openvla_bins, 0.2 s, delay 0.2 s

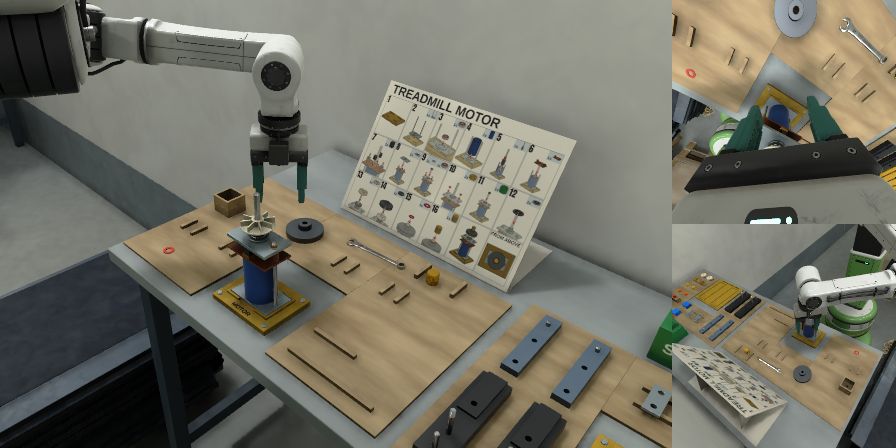R -98 -54 1027, -4 84 54, 100 1 6, 63. Base. Camera 686, 3 -84 -55

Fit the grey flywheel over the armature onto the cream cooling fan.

138 128 166 128 127 129 153 128 128 128
